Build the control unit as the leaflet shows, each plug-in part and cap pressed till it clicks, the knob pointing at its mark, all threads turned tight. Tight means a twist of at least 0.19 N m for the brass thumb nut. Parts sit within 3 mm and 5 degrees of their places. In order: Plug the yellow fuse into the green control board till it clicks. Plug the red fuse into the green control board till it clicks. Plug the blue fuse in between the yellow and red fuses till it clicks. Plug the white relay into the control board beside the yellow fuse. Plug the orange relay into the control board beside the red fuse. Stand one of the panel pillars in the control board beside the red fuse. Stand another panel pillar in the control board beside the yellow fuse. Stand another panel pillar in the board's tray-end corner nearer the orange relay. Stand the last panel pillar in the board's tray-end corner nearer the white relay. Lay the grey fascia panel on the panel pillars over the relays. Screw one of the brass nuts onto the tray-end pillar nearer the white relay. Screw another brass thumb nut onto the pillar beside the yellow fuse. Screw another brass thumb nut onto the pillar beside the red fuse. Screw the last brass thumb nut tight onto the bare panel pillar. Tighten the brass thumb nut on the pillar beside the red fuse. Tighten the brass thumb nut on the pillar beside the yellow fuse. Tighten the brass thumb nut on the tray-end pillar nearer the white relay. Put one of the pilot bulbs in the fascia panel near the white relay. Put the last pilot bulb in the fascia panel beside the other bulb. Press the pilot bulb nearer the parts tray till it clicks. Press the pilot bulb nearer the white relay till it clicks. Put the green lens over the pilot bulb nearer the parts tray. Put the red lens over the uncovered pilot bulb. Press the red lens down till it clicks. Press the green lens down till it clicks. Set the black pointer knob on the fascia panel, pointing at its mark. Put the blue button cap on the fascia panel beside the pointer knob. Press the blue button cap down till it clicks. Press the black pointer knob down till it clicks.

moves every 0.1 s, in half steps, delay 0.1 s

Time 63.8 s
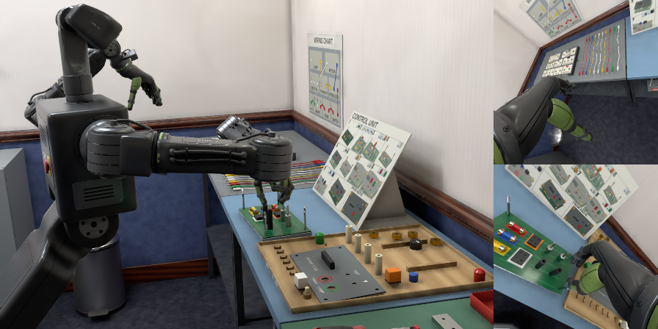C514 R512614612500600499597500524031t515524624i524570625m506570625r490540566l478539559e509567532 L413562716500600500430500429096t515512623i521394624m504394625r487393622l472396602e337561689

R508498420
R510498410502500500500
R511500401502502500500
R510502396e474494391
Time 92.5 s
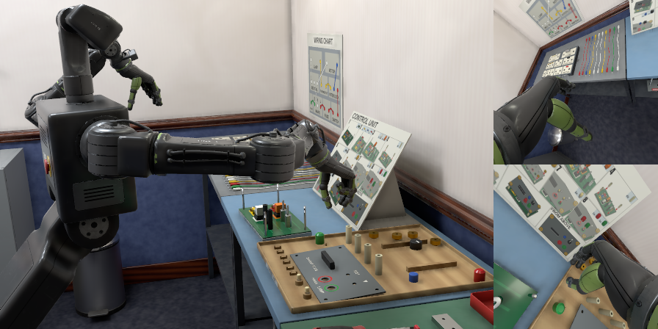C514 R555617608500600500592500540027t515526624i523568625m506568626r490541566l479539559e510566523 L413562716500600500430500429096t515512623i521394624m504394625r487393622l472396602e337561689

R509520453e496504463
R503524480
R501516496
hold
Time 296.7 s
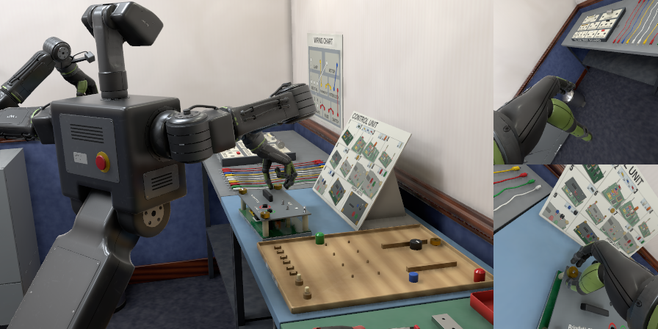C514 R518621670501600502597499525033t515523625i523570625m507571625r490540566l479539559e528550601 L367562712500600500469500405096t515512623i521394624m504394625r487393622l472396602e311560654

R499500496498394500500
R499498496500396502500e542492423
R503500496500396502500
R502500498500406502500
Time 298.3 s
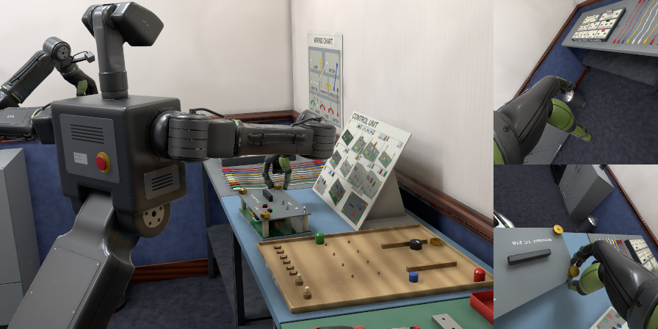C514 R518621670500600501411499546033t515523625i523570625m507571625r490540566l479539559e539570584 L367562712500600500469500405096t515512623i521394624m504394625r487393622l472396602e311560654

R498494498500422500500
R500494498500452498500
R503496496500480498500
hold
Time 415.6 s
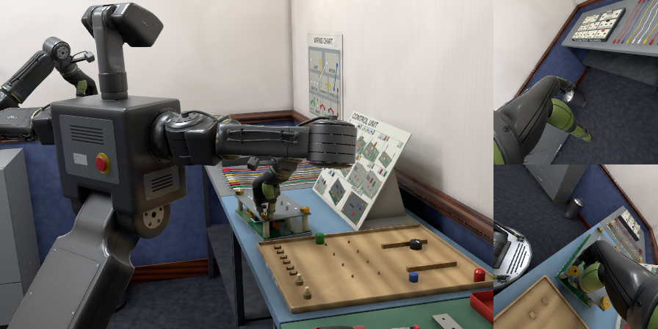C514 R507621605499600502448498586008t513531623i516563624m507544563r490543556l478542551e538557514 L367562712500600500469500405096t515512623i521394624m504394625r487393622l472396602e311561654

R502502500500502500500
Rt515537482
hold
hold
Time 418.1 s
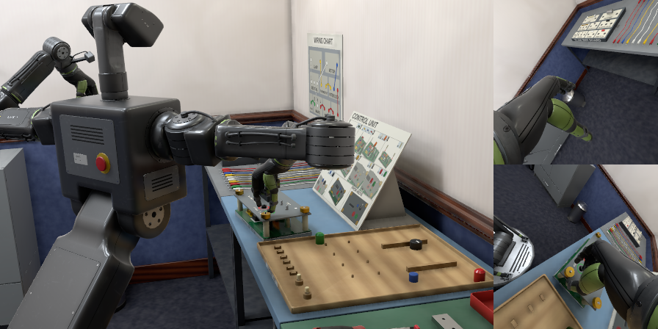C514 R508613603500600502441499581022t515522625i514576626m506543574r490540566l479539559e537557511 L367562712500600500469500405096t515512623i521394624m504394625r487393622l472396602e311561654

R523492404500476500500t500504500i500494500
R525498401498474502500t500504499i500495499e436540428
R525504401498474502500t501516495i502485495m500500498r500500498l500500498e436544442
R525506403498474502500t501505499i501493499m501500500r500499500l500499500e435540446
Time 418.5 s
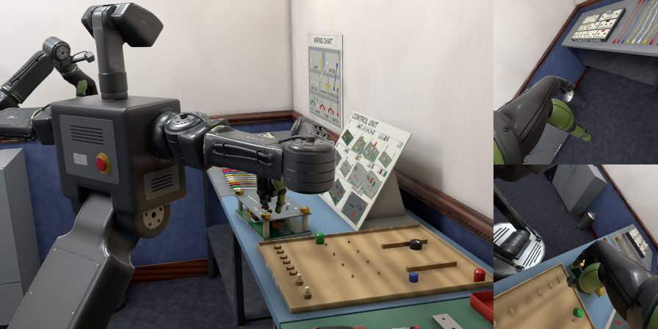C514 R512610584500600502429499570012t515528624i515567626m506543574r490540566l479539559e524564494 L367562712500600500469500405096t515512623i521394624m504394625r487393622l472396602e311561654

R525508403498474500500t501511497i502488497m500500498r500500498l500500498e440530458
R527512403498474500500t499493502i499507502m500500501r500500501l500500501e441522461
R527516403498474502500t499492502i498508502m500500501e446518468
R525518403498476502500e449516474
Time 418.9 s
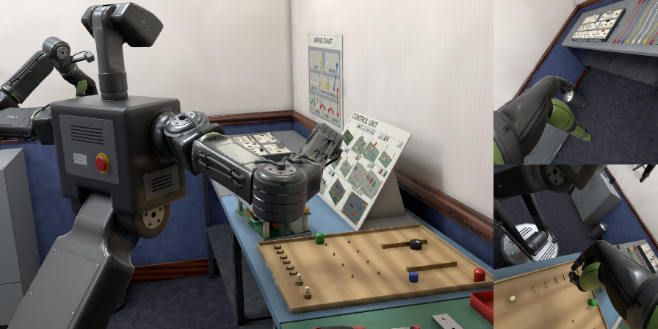C514 R517612562500600502417499555000t516538622i517555623m506543573r490540564l479539558e510571484 L366562712500600500469500405096t515512623i521394624m504394625r487393622l472396602e311561654

R525518403498476500500i499504501r500500501e453498475
R524522407498476500500e463468476
R522534422496480499500e476460482
R516544446496486499500e489464490
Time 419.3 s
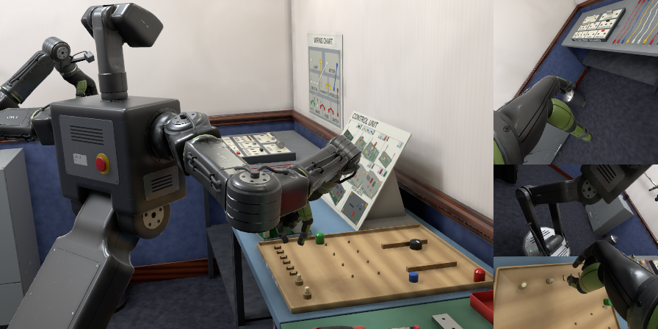C514 R522616541500600502408499540010t515529624i515564625m506543574r490540566l478539559e500571478 L366562711500600500469500405096t515512623i521394624m504394625r487393622l472396602e311561654

R510540471498492500500e500474498
R503530490e504482501
R502516500
hold
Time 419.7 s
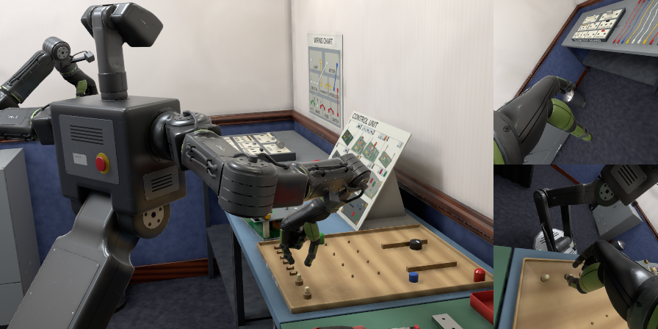C514 R524625534500600501406500533010t515529624i515564625m506543574r490540566l479539559e499565477 L367562712500600500469500405096t515512623i521394624m504394625r487393622l472396602e311561654

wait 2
R500500500
R501502506
R501506518
R503514523
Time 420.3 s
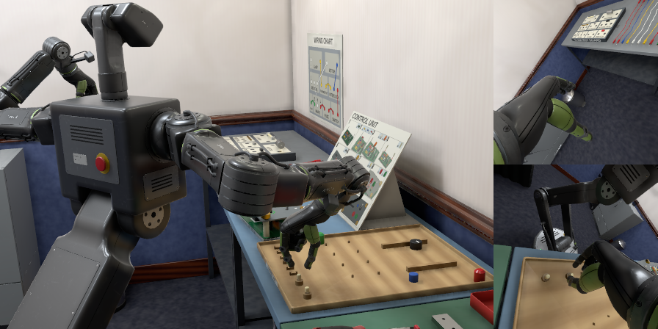C514 R524625534500600500406500533010t515529624i515564625m506543574r490540566l479539559e499565477 L367562712500600500469500405096t515512623i521394624m504394625r487393622l472396602e311561654

R502526516
R501532508
R502528502
R502520500
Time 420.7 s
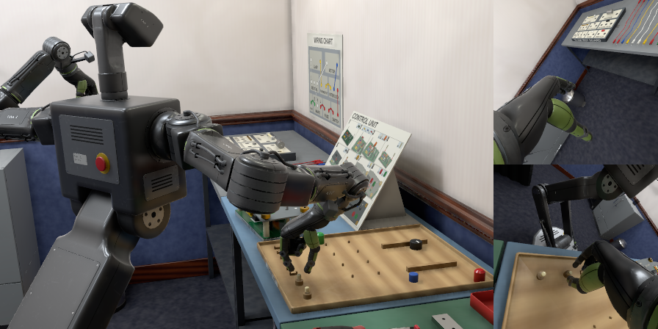C514 R524631538500600500406500533010t515529624i515564625m506543574r490540566l479539559e503565479 L367562712500600500469500405096t515512623i521394624m504394625r487393622l472396602e311561654

hold
hold
hold
Rt500505500i500495500
hold
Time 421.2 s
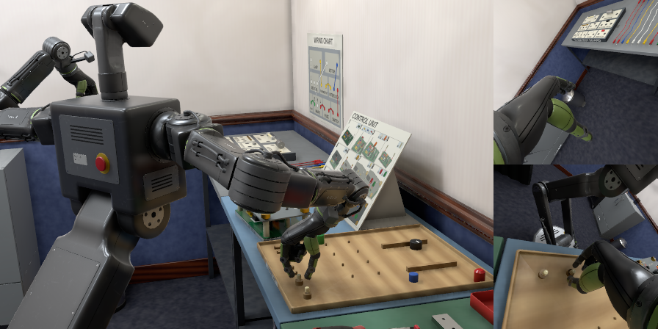C514 R524633537500600500406500533010t515529624i515564625m506543574r490540566l479539559e503564479 L367562712500600500469500405096t515512623i521394624m504394625r487393622l472396602e311561654

Rt500505500i501495500
Rt500504500i501495500
Rt500504500i501495500
Rt500504500i500495500
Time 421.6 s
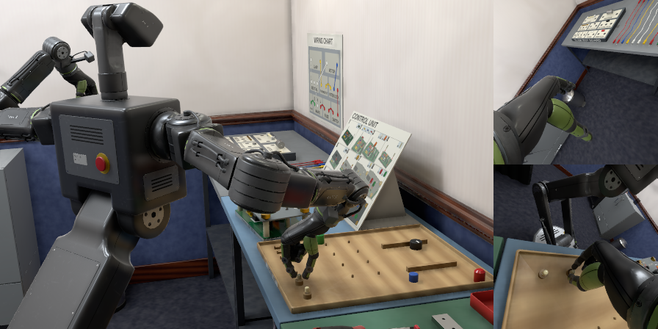C514 R524633537500600500406500533002t515534624i516559626m506543574r490540566l479539559e503564479 L367562712500600500469500405096t515512623i521394624m504394625r487393622l472396602e311561654

Rt500502500i500497500
Rt500503499i500495498r500500499
Rt500504498m500500497r500500497l500500498
Rt500507498i501493498
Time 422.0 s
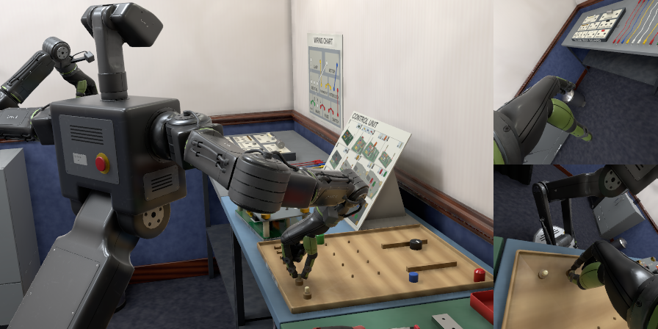C514 R524633537500600500406500533000t515536625i516556626m506543574r490540566l479539559e503564479 L366562712500600500469500405096t515512623i521394624m504394625r487393622l472396602e311561654

Rt501507498m500500497r500500497l501500497
Rm500500497r500500497
Ri501493498m500500497l501501498
Rm500500497r500501498l500501498
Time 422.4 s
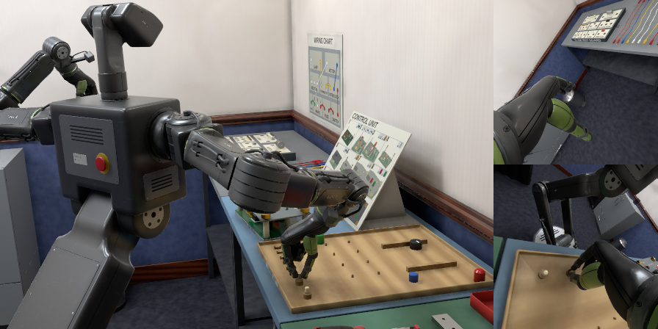C514 R524633537500600500406500533000t515536624i516555626m506543570r490540562l479539556e503564479 L366562712500600500469500405096t515512623i521394624m504394625r487393622l472396602e311561654

Rt501507498r500501498
Ri501492497m500501498l500501498
Rr500501498
R501500504
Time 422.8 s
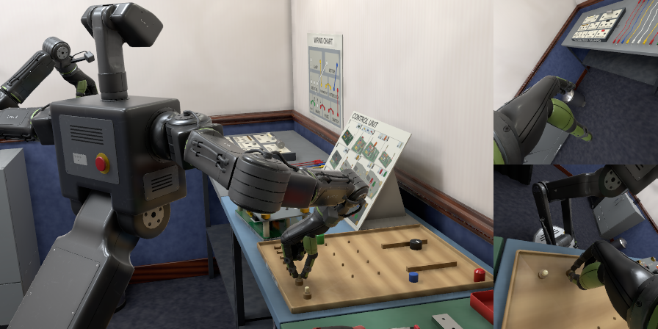C514 R524633537500600500406500533000t515536624i516555626m507544567r490541560l479541554e503564479 L367562712500600500469500405096t515512623i521394624m504394625r487393622l472396602e311561654

R503500505t501508498m500500499
hold
Rm500500499l500500499
Rt501509497i502491497m500500499r499501499
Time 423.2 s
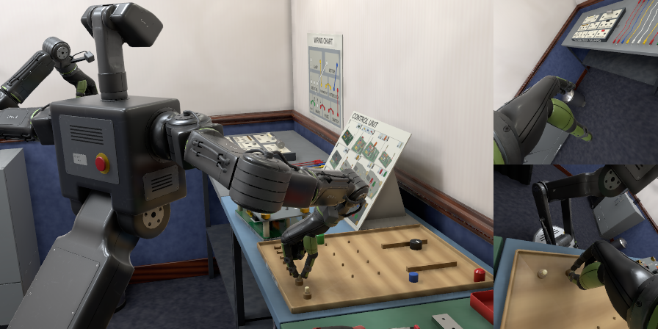C514 R524633538500600500406500533000t515536624i516555626m507544566r490542559l479541553e504564479 L366562712500600500469500405096t515512623i521394624m504394625r487393622l472396602e311561654

Rt501507498i501493498m500500499
Rt500502499i500498499r500500499
Rt500498500i500501500m500500501r501499501l500500501
Rt500496500i500503500m500500501
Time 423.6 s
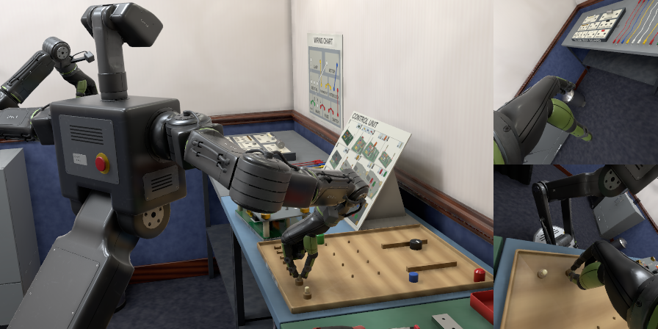C514 R524633538500600500406500533000t515536624i516555626m507544565r490542558l478541552e504564479 L366562712500600500469500405096t515512623i521394624m504394625r487393622l472396602e311561654

Rt500495500i499505500
Rt500494500i499508499m500499503r500500502l500500502
Rt500498500i499506500m500499505r499499504l500500503
Ri499503500m500499505r499499504l501498505
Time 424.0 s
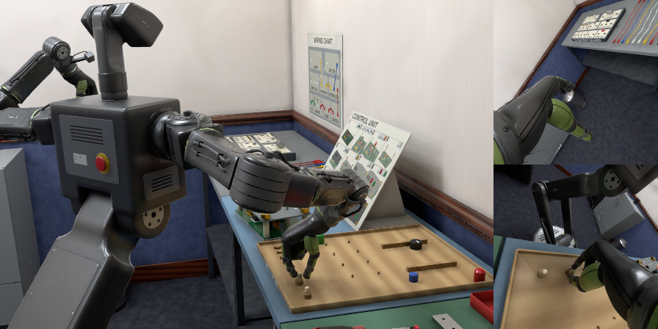C514 R524633538500600500406500533006t515531624i516560625m507544567r491541559l478541554e504564479 L367562712500600500469500405096t515512623i521394624m504394625r487393622l472396602e311561654

Rm500500505r500499505l501498503
R502500502i500499500m500500502r500500502l501499503
R501502504t500505500i501494500m499500503r500500503
hold
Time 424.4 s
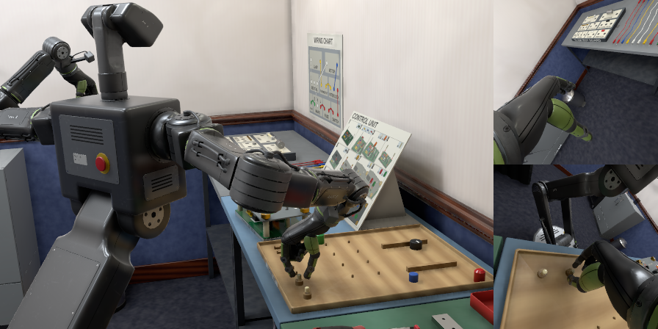C514 R524633538500600500406500533008t515531624i515563626m507543573r490540565l479539558e504564479 L367562712500600500469500405096t515512623i521394624m504394625r487393622l472396602e311561654

Rt500505500i501494500
Rt500504500i500494500
Rt500504500i500497500
Rt500503499i500495498m500500499r500500499
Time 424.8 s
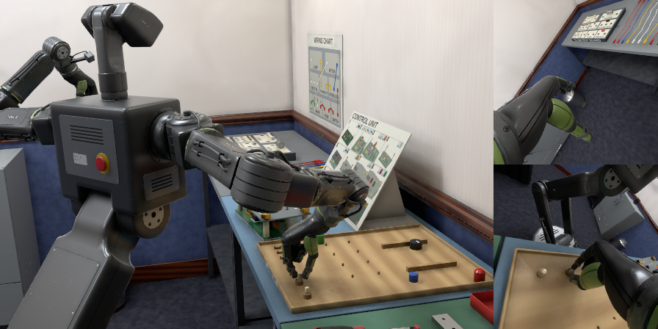C514 R524634538500600500406500533000t515535625i516558626m506543575r490540566l479539559e504564480 L367562712500600500469500405096t515512623i521394624m504394625r487393622l472396602e311561654

Rt501507497i502491496m501500497r500500497l500500498
Rt501508497i502490496
Rt501509497m500500497r500500497l501500497
Rm500500497r500500497
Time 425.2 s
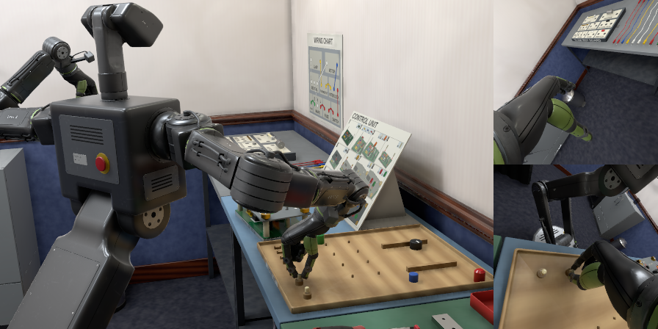C514 R524634538500600500406500533000t515536624i516556625m506543572r490540564l479540558e504564480 L367562712500600500469500405096t515512623i521394624m504394625r487393622l472396602e311561654

Rm500500497r500500497l501500498
Rm500500497r500500497l500500498
hold
Rt501507498i501493498m500500498l500500499
Rt500502499i500498499m500500501r500500501
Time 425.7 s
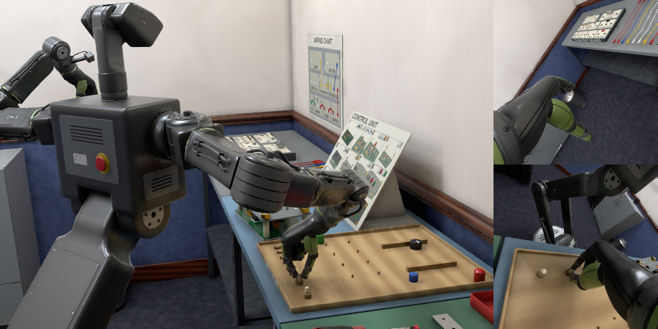C514 R524634538500600500406500533000t515536624i516556625m506544568r490540560l479540555e504564480 L366562712500600500469500405096t515512623i521394624m504394625r487393622l472396602e311561654

Rt500499500i500501500l500500501
Rt500497500i500503500
Rt500495500i500505500
Rt500491500i499510500m500500502r500500502l500500502
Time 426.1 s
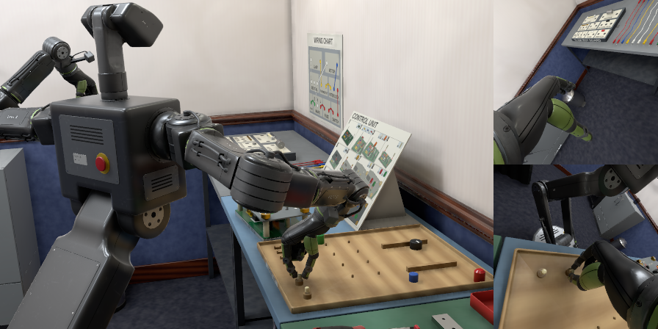C514 R524634538500600500406500533001t515535624i516558626m506544569r490540561l479540555e504564480 L367562712500600500469500405096t515512623i521394624m504394625r487393622l472396602e311561654

Rt500494500i499507500m500499503r500501503l501499502
Rm500499503r500501504l500499503
Rm500500502r500500502l500500502
Rm500501502r500500502l500500502
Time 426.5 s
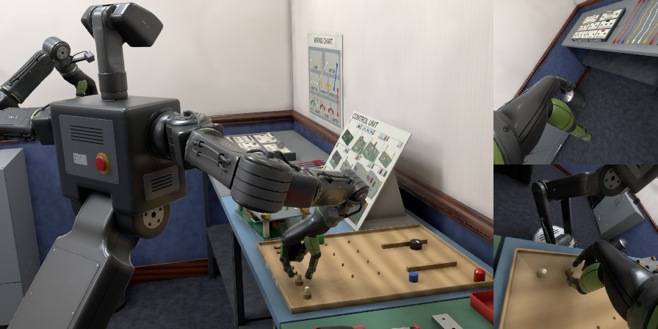C514 R524634538500600500406500533012t515528624i516566626m506543572r490540564l479539557e504564480 L367562712500600500469500405096t515512623i521394624m504394625r487393622l472396602e311561654

hold
R502492500
R502482500
R500466500
R501454496i499499500e487502494
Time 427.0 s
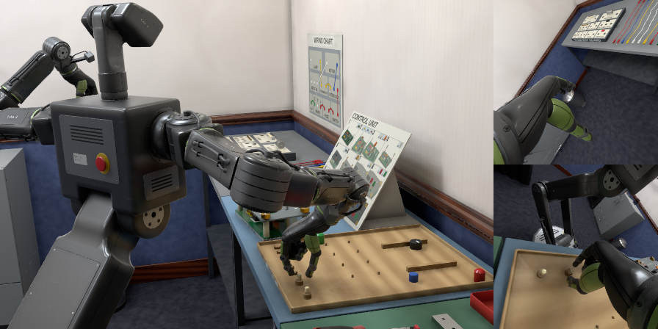C514 R524632538500600500406500534013t515527624i515566626m506544574r491540566l479539559e504564479 L367562712500600500469500405096t515512623i521394624m504394625r487393622l472396602e311561654

R505458483t500505499i500494498m500500499r500500499l500500499e483504493
R506472473t500499500i500499500m500500501r499500500l500500501e477506490
R506494477t501504499i501496499m499500500l500501500e488500496
R503510490t501506499i501494499m500500497r500500497l501501498e498498500
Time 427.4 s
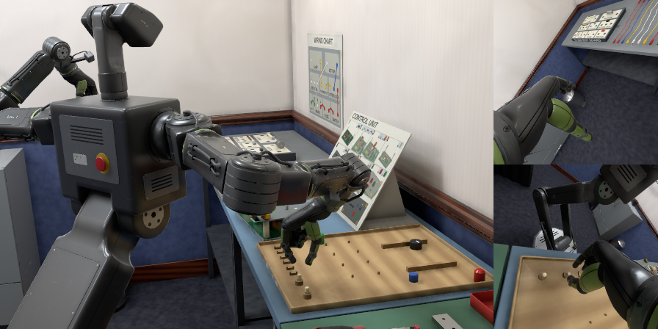C514 R525624535500600501406500533009t515530624i515563625m507544573r490540565l479539559e500565477 L366562712500600500469500405096t515512623i521394624m504394625r487393622l472396602e311561654

R502510498i501493498e500500500
Rt500505499m500500497l501500497
Rt499495502i498506502m500500502r500500502l500500502
Rt499494502i498508502r500500502l500500502
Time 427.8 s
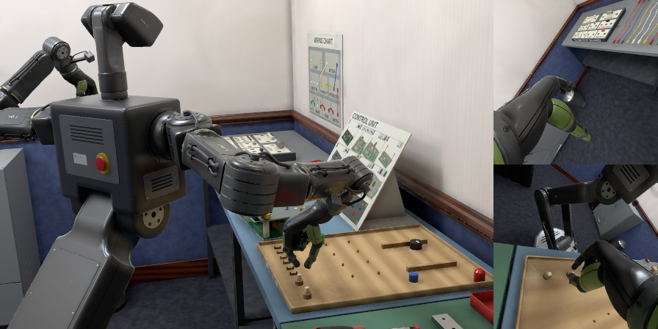C514 R525625533500600500406500533000t516535623i517557623m506544570r490540563l479540557e499565477 L367562712500600500469500405096t515512623i521394624m504394625r487393622l472396602e311561654

hold
Ri500502500m500500502r500500502l500500501
R501500506
R498502514
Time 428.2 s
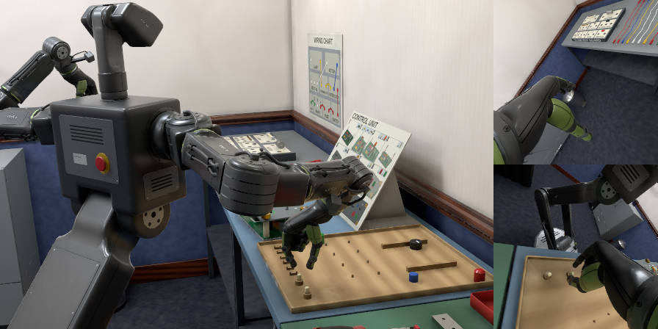C514 R525625533500600500406500533010t515529625i515565625m506544573r490540565l479540559e499565477 L367562712500600500469500405096t515512623i521394624m504394625r487393622l472396602e311561654

R497508520
R496514524
R497520520
R500526510
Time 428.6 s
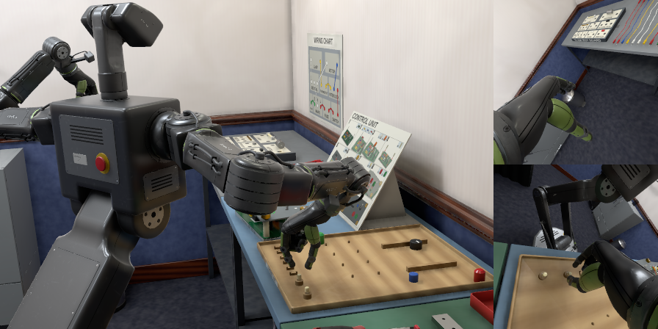C514 R524627537500600500406500533010t515529625i515564625m506544574r490540566l479540559e501565478 L367562712500600500469500405096t515512623i521394624m504394625r487393622l472396602e311561654

R502526502
R500522500
R500514500
hold
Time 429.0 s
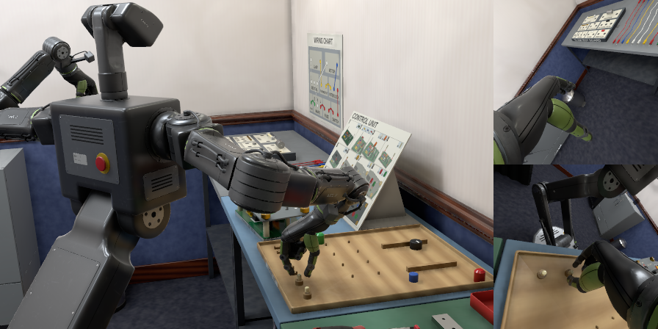C514 R524632538500600500406500534010t515529625i515564625m506544574r490540566l479540559e503564479 L367562712500600500469500405096t515512623i521394624m504394625r487393622l472396602e311561654

R502500502
Rt500506500i500496500
hold
Rt500506500i500496500
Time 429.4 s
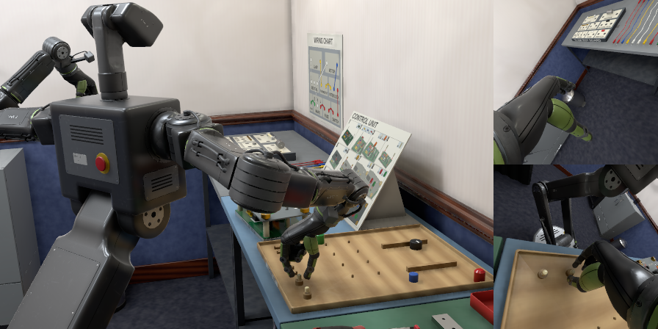C514 R524633538500600500406500533007t515532625i515563625m506544574r490540566l479540559e503564479 L367562712500600500469500405096t515512623i521394624m504394625r487393622l472396602e311561654

Rt500506499i500495500
Rt500505499
Rt500505500i500495500
Rt500502499i500497499
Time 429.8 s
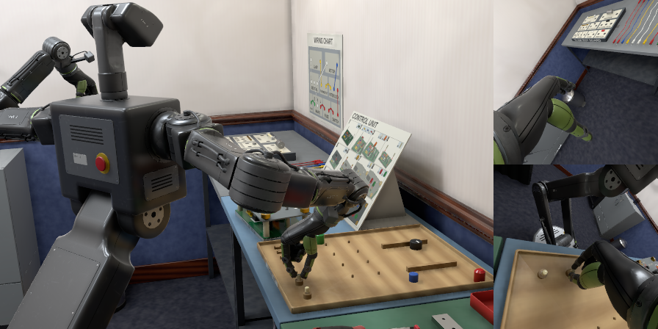C514 R524633538500600500406500533000t515537624i516559626m506544574r490540566l479540559e503564479 L367562712500600500469500405096t515512623i521394624m504394625r487393622l472396602e311561654

Rt501506498i501493498m500500498r500500498l500500499
Rt501508497i501492497m500500497r500500497l500500497
Rm500500497l501500497
Rt501509497i501491497m500500497r500500497
